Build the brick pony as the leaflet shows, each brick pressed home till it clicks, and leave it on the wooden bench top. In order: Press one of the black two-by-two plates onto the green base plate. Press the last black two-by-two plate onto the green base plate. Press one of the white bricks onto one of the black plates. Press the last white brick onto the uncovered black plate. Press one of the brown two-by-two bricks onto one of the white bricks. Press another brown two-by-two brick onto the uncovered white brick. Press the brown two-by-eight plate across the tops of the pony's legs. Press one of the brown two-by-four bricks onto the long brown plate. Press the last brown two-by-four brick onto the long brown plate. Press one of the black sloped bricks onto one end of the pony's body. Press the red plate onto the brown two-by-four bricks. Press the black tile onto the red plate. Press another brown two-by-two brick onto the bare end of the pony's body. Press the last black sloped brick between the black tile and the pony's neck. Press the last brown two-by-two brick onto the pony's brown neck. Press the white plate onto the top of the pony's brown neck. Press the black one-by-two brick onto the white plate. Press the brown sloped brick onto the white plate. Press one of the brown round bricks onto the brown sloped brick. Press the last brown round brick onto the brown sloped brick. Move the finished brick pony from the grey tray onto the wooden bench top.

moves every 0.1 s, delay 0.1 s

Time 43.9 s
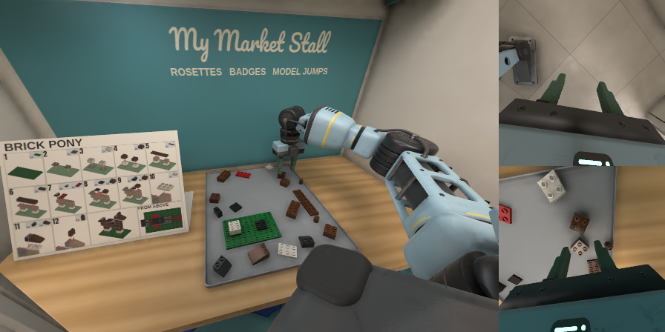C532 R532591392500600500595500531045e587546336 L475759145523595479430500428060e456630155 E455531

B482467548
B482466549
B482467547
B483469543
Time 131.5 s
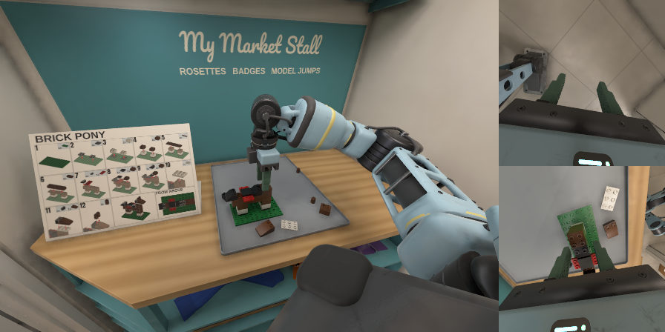C532 R509576351501600501521501402042e580545340 L475759145522595479430500429060e459630154 E455531

R560514498500523501500
R562522498499524500500
R561524498499523499500
R558523497500522499500
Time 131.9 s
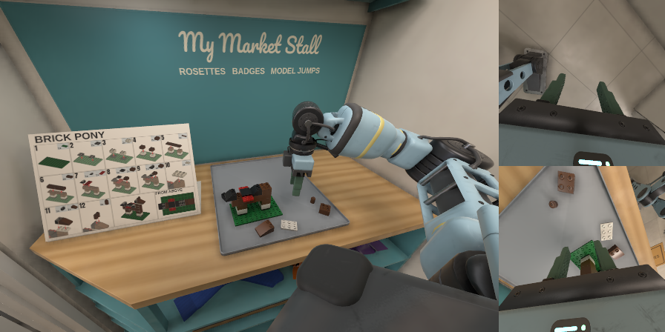C532 R534583350500600500487500401045e602546328 L475759145522595479430500428060e459630154 E455531

R553521497500520500500e538501459
R544519498500517500500e529503465
R533518499500512500500
R519515500500507499500
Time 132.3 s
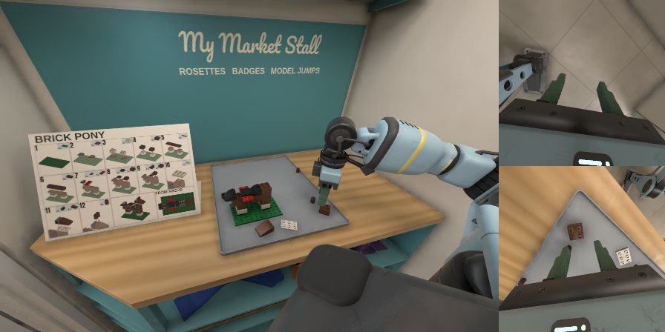C532 R555592349500600500460500408045e619547311 L475759145522595479430500429060e458630154 E455531

R509511500500503499500
R503506500500501500500
hold
hold
